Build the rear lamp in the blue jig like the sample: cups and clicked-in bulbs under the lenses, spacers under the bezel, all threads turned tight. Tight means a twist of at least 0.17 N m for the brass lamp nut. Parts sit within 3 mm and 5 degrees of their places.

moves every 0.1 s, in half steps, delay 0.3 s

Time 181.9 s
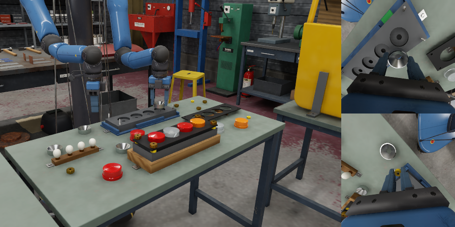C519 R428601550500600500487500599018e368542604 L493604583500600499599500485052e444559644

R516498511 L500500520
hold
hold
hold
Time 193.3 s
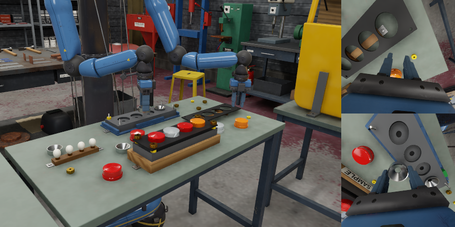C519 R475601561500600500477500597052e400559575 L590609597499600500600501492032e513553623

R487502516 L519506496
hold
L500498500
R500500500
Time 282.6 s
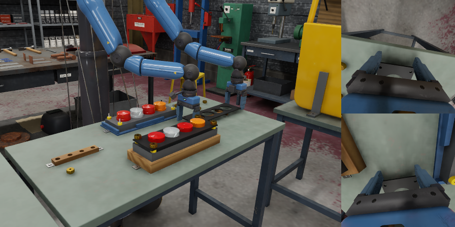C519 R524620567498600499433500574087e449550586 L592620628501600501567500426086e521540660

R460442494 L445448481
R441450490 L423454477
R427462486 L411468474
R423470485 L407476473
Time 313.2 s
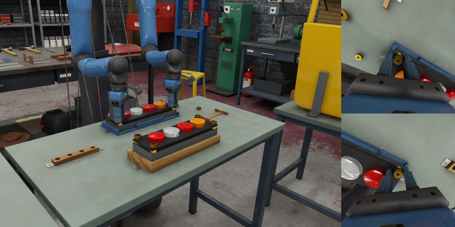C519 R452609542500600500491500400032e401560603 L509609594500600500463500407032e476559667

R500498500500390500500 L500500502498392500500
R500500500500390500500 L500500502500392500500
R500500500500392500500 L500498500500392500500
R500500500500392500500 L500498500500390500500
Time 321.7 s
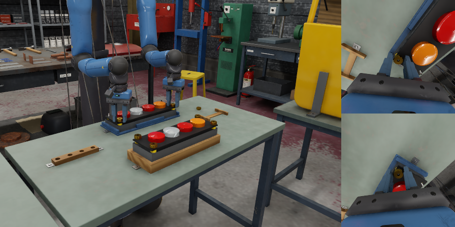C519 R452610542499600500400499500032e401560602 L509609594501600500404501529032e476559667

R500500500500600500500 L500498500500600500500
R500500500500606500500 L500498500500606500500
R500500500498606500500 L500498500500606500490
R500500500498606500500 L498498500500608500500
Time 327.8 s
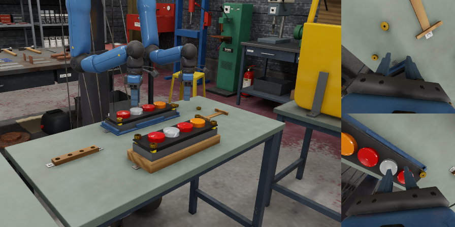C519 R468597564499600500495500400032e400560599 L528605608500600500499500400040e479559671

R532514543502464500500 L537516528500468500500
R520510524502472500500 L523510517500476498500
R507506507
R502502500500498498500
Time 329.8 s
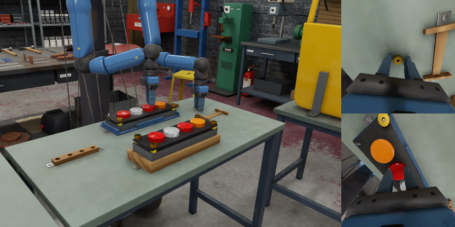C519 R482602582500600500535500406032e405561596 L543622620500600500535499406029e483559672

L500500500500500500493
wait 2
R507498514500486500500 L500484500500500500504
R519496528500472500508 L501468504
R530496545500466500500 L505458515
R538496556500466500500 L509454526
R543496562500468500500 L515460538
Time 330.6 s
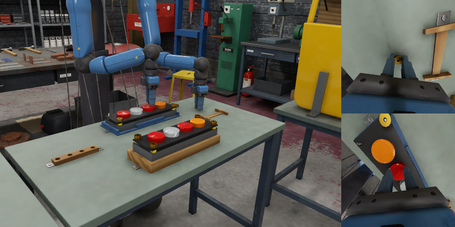C519 R483602583500600500539500408032e406561596 L543621620500600500535500406022e482559672

R542498563502468500500 L519472547
R543500562502468500500 L520484551
R541502561500466500500 L522490553
R541510561500466500500 L522494555
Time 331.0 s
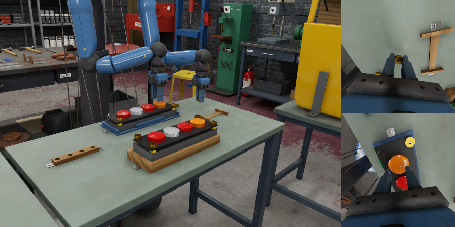C519 R491602595500600499561500421040e413560596 L545611625500600499535499406022e482559674

R541518559502468498500 L522496555
R540522557502468498500 L522498555
R538524556500468500500 L522498555
R538526556500468500500 L522498555
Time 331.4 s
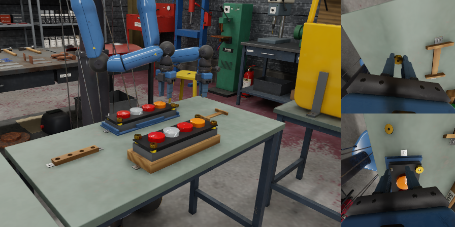C519 R500603609499600499579500439040e423559598 L550609637500600499535499406022e481559677

R538526554502468498500 L522500553
R530522545502468498500 L518502544
R520516531500470500500 L514502533
R511508514500482500500 L507500518
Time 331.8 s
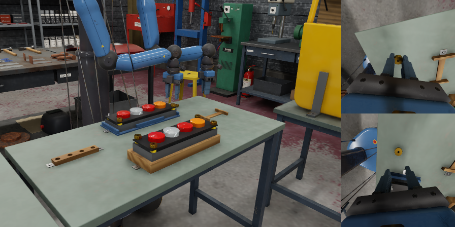C519 R509608621499600499592500461040e432557603 L555608650500600499535499406022e481560679

R501502504
hold
hold
hold
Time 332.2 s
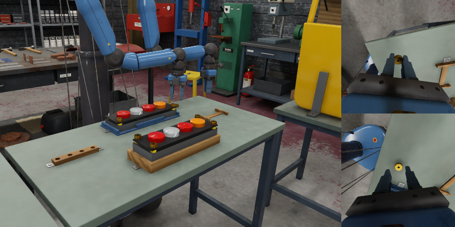C519 R514612629499600499598501481040e438554606 L558609657500600499535499406022e482560680

hold
R502518498
R502534498
R500536498
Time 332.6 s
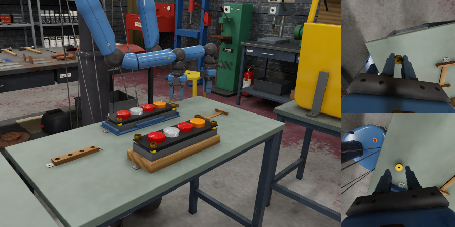C519 R514612629499600500598501481040e438554606 L558609657500600500535500406022e482560680

R500532498
R500522500
R500510502
hold
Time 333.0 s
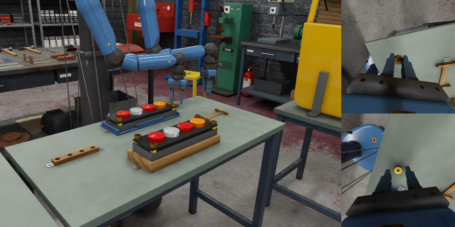C519 R514618628499600500598501480040e438554606 L558609657500600500535500406022e482560680

R498500500500498500500
R498500500500498500477
R500502500
hold
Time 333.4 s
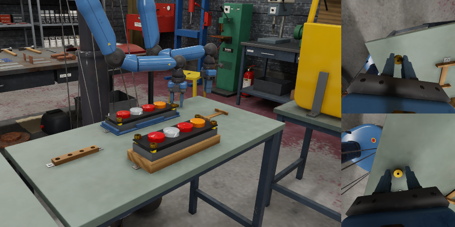C519 R514621629499600500598501480040e439554606 L558609657500600500535500406022e482560680

R500500500
hold
hold
hold
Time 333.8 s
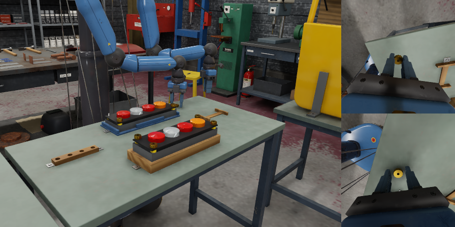C519 R514622628499600500598501481039e439554606 L558609657500600500535500406022e482560680

hold
R498484498500500500490 L487494491500484500500
R495466495500498500500 L473490480500468500500
R478448479500486500500 L452486464500464500500
R459436461500472500500 L434482452500464500500
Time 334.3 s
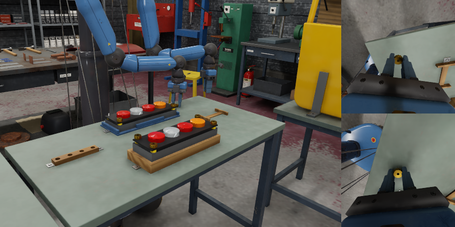C519 R514622628499600500598501481024e439554606 L558609657500600500535500406022e482560680

R441440446500464500500 L427478447500466500500
R429452437500464500500 L425480444500466500500
R426462432500464502500 L426482442500464502500
R426470430500464502500 L427484445498464502500
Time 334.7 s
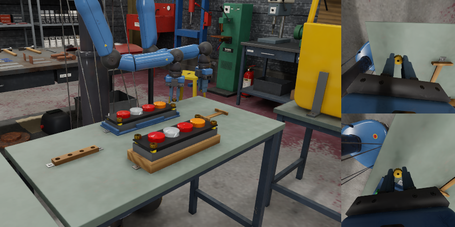C519 R510611624500600500600500492024e433556603 L548606650501600500558500418022e475560681

R424478430500464502500 L429486445498464502500
R422484429498464502500 L425486444500464502500
R421488427498464500500 L426486442500464502500
R421492425500464500500 L425488444498464502500
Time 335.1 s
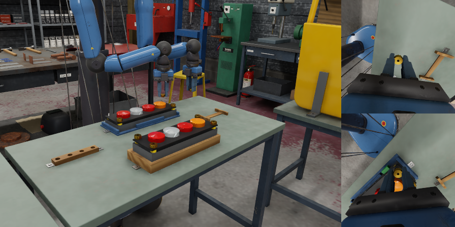C519 R494602609500600501598500520024e417560598 L532602637501600500578499437022e469561684

R421494425500464502500 L425490444498464502500
R421494427498464502500 L426490442500464502500
R423494428498464502500 L428490443500464500500
R421494427498464502500 L431492446500464500500
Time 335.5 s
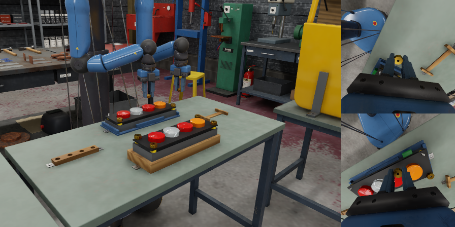C519 R477599593500600501589499546024e399560596 L515599625501600500592499461022e467561686

R421496427498464502500 L447496459500464502500
R421496425500462500500 L465498473500460502500
R423498428500462500500 L482498486498436502500
R427500435498464502500 L497498495498410502500
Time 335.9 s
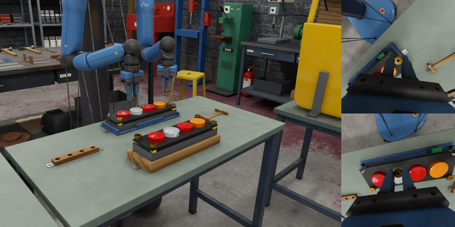C519 R459597577500600500573500569024e386558603 L499597612501600500599499488022e469561683

R447500451498464502500 L502500500500398500500
R466500467498460502500 L502500500500396500500
R484500480498436502500 L500500498498396500500
R495500493500410502500 L500500498498396500500
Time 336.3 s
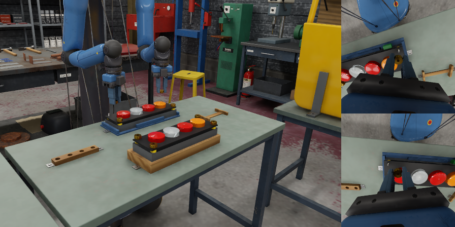C519 R442597562500600501551499586024e386556615 L494597609500600500593500536022e470561682

R500500500500398500500 L500500500500398500500
R500500500500396500500 L500498502500398502500
R500500500500398500500 L500498500500396502500
R500500500500398500500 L500500500500396500500
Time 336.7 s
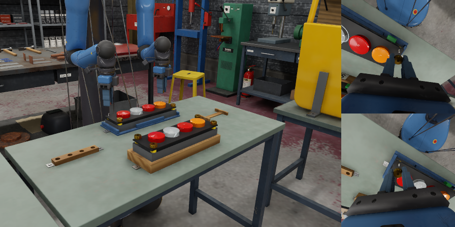C519 R438597557499600500504500600024e389556617 L495597609501600500539500592022e470561682

R500500500500396500500 L500500500500396500500
R500498500500396500500 L498500500498398500500
R500498502500396500500 L498498500498398500500
R500500502500404500500 L500498502500404500500
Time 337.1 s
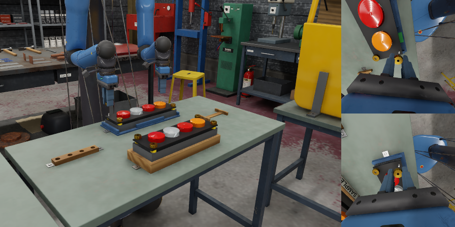C519 R438597557500600500431500572024e389556617 L495597609500600500461500592022e470561681

R500500500500442500500 L500500502500440500500
R500498500500480500500 L500500500500480500500
hold
R500500500
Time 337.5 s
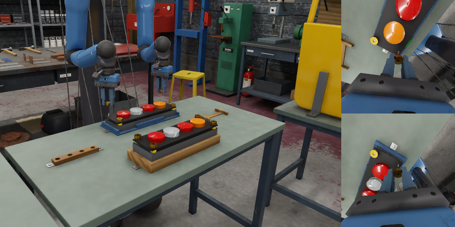C519 R438597558500600500400500503024e388556618 L494597609500600500408500539022e470561682

L500500500500500500500
hold
hold
R500516502 L502516502
R497532505 L501532506
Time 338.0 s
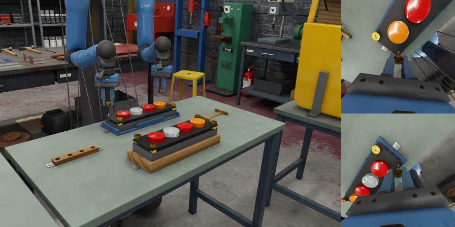C519 R438597557500600500400500494024e388556618 L494597609500600500405500531022e470561682

R497538504 L499538504
R500534502 L500536502
R500526502 L500526502
R500516500 L500514500
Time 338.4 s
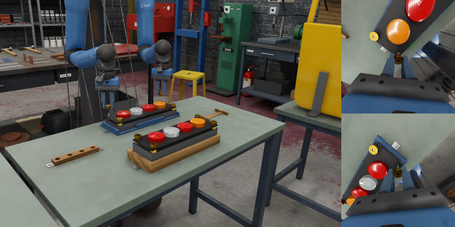C519 R438602558499600500400499494024e388556619 L495602609500600500405500531022e469561683

R500508500 L500508500
R498508500 L500506500
L500504500
hold
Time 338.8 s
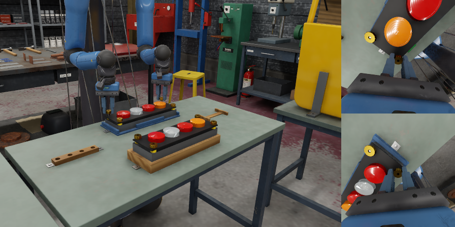C519 R438607558500600500400500494024e387555619 L495607610500600500405500531022e469561684

hold
R500502500 L500502500
R500506500500508500500 L500506500500506500500
R498504500500546500500 L500504500500546500500
R498502500500588502500 L500500500500588498500
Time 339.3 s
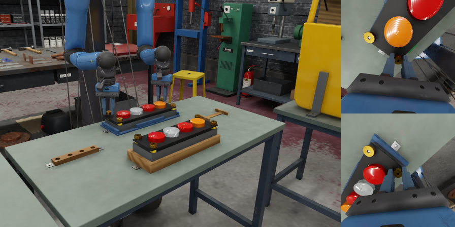C519 R438608558500600500400500494024e387555620 L495608610500600500405500531022e469561684

R498502500500606500500 L500500500500604498500
R498502500500608500500 L500500500500608498500
R498502500500610502500 L500500500500608498500
R498502500500610500500 L500500500500608500500
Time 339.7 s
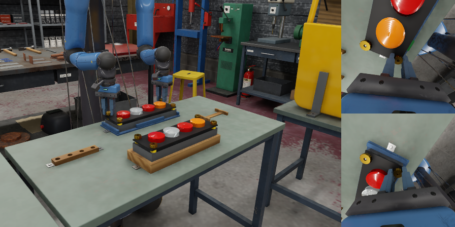C519 R438608558500600500404500529024e387555619 L495608610500600500421500561022e469561684

R498502500500610500500 L500500500500610500500
R498502500500610500500 L500500500500610498500
R498502500500610500500 L500500500500608498500
R498502500500610502500 L500500500500608498500
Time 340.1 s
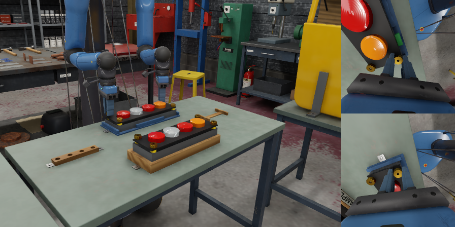C519 R438608558500600500456500590024e387555619 L495608609500600500492500600022e469561684

R498502500500610500500 L500500500502608498500
R498502500500610500500 L500500500502608498500
R498502502500610500500 L500500500500608500500
R498502502500610500500 L500500500500608500500
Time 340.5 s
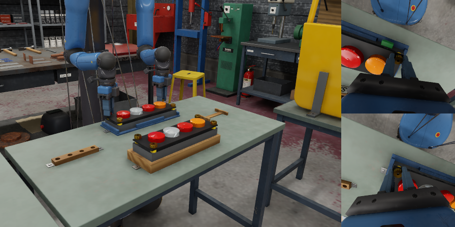C519 R438608558500600500538500593024e387555619 L495608609500600499569500573022e469561685

R498502502500610500500 L500500500500608498500
R498502502500610500500 L500500500500608498500
R498502502500610500500 L500500500500608498500
R498502502500610500500 L500500500500610498500
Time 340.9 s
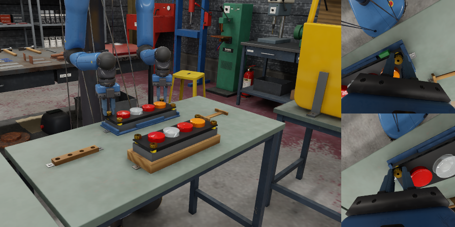C519 R438608558500600500594500534024e387555619 L495609609500600500600500498022e469561684

R498502502500610500500 L500500500500608498500
R498502502500608500500 L500500500500608498500
R500502500500610500500 L500500500500610498500
R500502500500610500500 L500500500500608498500
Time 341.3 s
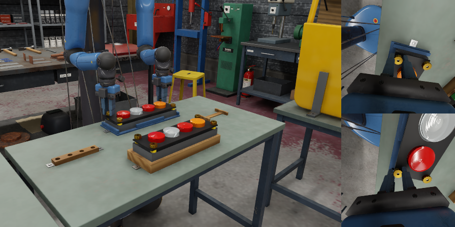C519 R438608558500600500588500453024e387555619 L495609609500600500566500424022e469561684

R500502500500610500500 L500500500500608498500
R500502500500610500510 L500500500500608500510
R500502500498610500508 L500500500500608500500
R500502500498602500500 L500500500500600498500
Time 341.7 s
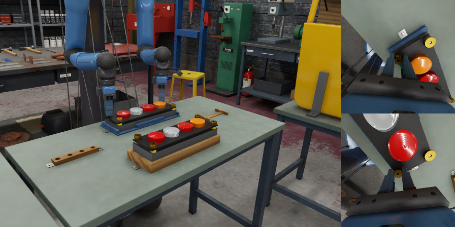C519 R438608558500600500525500403024e387555619 L495609609500600500489500401022e469561684

R500502500500562500500 L500500500500562500500
R500502500500522500500 L500500500500522500500
hold
hold
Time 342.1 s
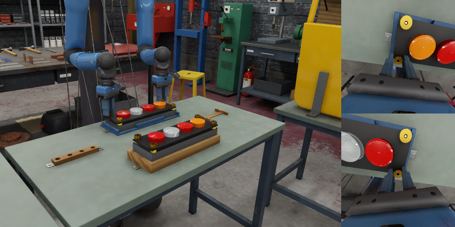C519 R438609558500600500446500416029e387555619 L495609610501600500420500440032e469561685

hold
hold
R500498500500454500500 L500500500500454500500
R500498500500408500500 L500500500500406500500
R500500500500392500500 L500500500500392500500
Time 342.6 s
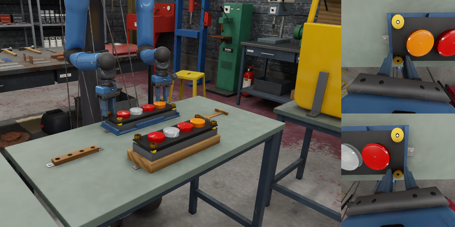C519 R438609558500600500438500421032e387555619 L495609609501600499415500448032e468561685

R500500500500392500500 L500500500500392500500
R498500500500392500500 L500500500500392500500
R498500500500392500500 L500498500498392500500
R500500500500392500500 L500498500498392500500
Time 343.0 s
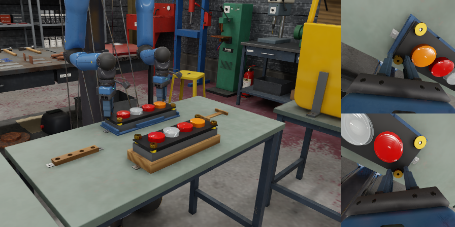C519 R438609558500600500500500400032e387555619 L495609610501600500465500406032e469561685

R500500500502392502500 L500500500500392502500
R500500500502390502500 L500500500500392502500
R500500500500392500500 L500500500500392500500
R500500500500392500500 L500500500500392500500
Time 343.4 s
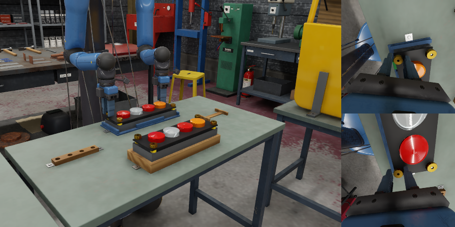C519 R438609558500600500574500433032e387555620 L495609609501600500546499411032e468561685

R500498500500392500500 L500500500500392500500
R500498500502392500500 L500500500500390500500
R500500500502392500500 L500500500500390500500
R500500500500392500500 L500498500498392500500
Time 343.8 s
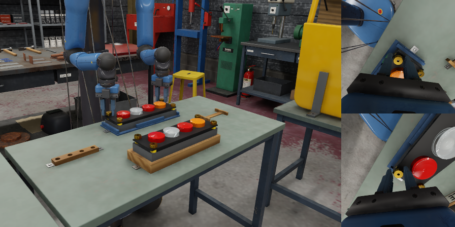C519 R438609558499600500599501510032e387555619 L495609609500600500597500474032e469561684

R500500500500390500500 L500498500498392500500
R500500500500390500500 L500500500500392500500
R500500500500392500500 L500500500500392502500
R500500502500392500500 L500500500498392502500
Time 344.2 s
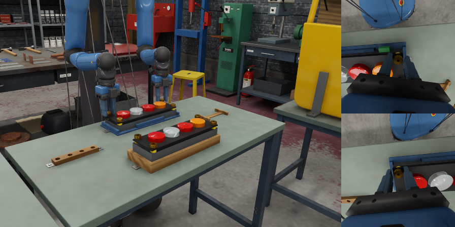C519 R438609558500600500559500581032e387555619 L495609609501600500584499555032e469561685

R500500500500392500500 L500500500500392500500
R500498500500392500500 L500500500500392500500
R500498500500392500500 L500500500500392500500
R500500500500392500500 L500500500500392500500
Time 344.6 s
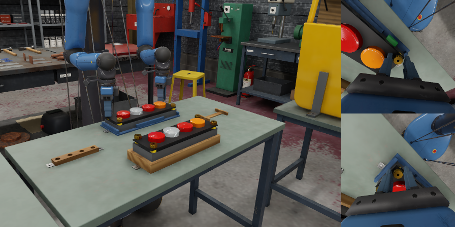C519 R438609558500600500480500598032e387555620 L495609609500600500515500599032e469561685

R500500500500392500500 L500498500498392500500
R500500500500392502500 L500498500498392500500
R500500500500392502485 L500500500500392500485
R500500500502392500500 L500500500500392500500
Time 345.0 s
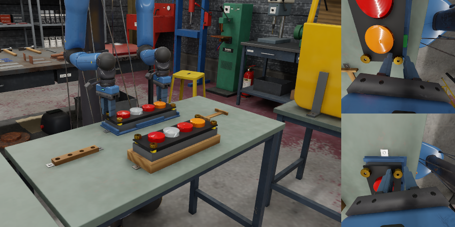C519 R438609558500600500414500551032e387555620 L495609609500600500437500578032e469561684

R500500500502406500500 L498500500500406500500
R500500500500484500500 L500500500500484500500
R500500500498566500500 L500500500500566500500
R498500500498602500500 L500500500500602500500
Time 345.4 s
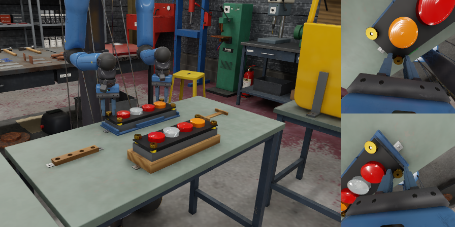C519 R438609558499600500404499472031e387555619 L495609609501600500400501507031e469561684

R498498500500608500500 L500500500500610500500
R500498500500610500500 L500500502500610500493
R500500500500610500490 L500500502500608500500
R500500500500608500500 L500500502500608500500
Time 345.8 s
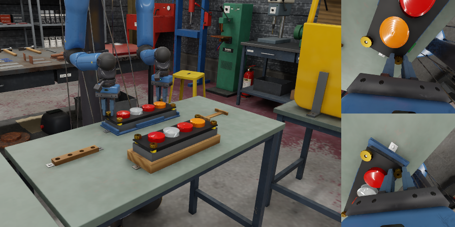C519 R438609558499600500402500518024e387555619 L495609609500600500414500552022e469561684

R500500500498608500500 L500500500500608500500
R500500500498608500500 L500500500500608498500
R500498500500608500500 L500500500500608498500
R500498500500608500500 L500500500502608500500
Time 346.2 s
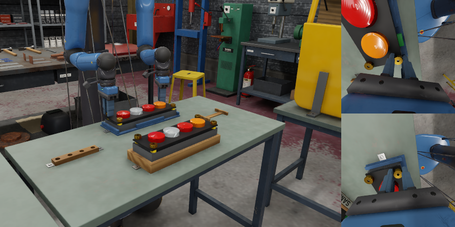C519 R438609558500600500447500585024e387555619 L495609609500600499481501598022e469561685

R500500500498610500500 L500500500502610500500
R500500500498610500500 L500500500500610498500
R500500500500608500500 L500500500500608498500
R498498500500608500500 L500500500500608498500
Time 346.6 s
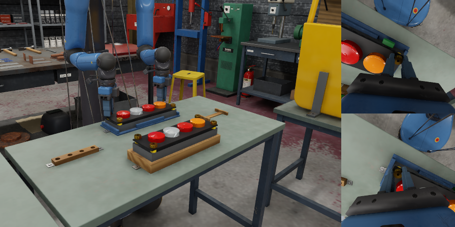C519 R438609558500600500528500596023e387555619 L495609609500600500560500580022e469561684

R498498500500608500500 L500500500502608500504
R498498500500608502500 L500500500502608498500
R498498500500610502500 L500500500500608498500
R498500500500610500500 L500500502500610500500
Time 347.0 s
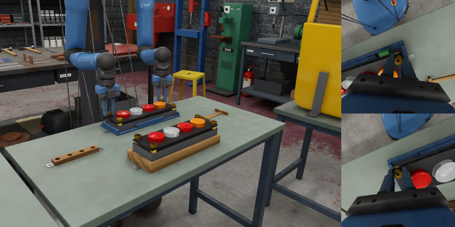C519 R438609558500600500590500544023e387555620 L495609609500600499600500509022e468561685

R498500500500608500500 L500500502500610498500
R498500500500608502500 L500500500500608498500
R498498500500608502500 L500500500500608500500
R498498500500608500500 L500500500500608500500
